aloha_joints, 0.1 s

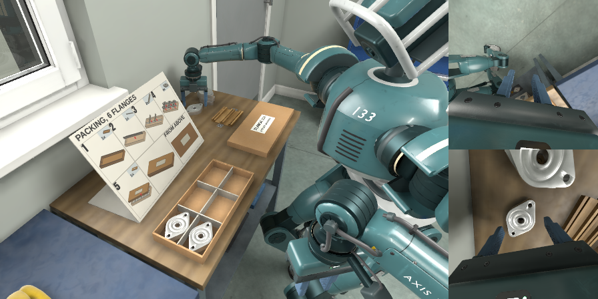R joints 64 79 -69 68 88 -83 89, 410 -610 44, 1 1 -100, -98 19 0, 83. L joints 90 79 -73 133 102 -102 -34, 310 298 180, 0 0 -100, 100 0 0, 36. Torso joints 255. Base. Camera 515 497 679, -16 -76 -63, -98 21 0
[1.570, 1.370, -1.275, 2.320, 1.780, -1.786, -0.600, 0.33, 1.109, 1.382, -1.204, 1.184, 1.535, -1.453, 1.549, 0.75, 0.255, 0.000, 0.000, 0.000]

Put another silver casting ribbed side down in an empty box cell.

[1.569, 1.370, -1.275, 2.320, 1.779, -1.786, -0.600, 0.33, 1.097, 1.365, -1.202, 1.148, 1.533, -1.439, 1.642, 0.69, 0.255, 0.000, 0.000, 0.000]
